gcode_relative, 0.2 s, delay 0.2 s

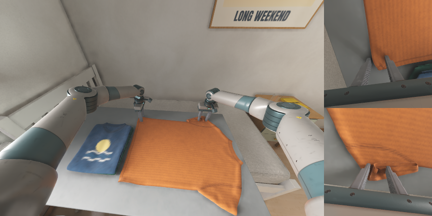R 778 -262 22, 10 0 -99, 0 100 0, 49. L 754 232 14, -3 0 -100, -100 1 3, 43. Base. Camera 142 8 663, 76 7 -65, 9 -100 0

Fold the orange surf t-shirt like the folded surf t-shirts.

T2 G91 G1 X-0.8 Y-0.1 Z0.0 A0.0 B0.1 C0.2 S43.1
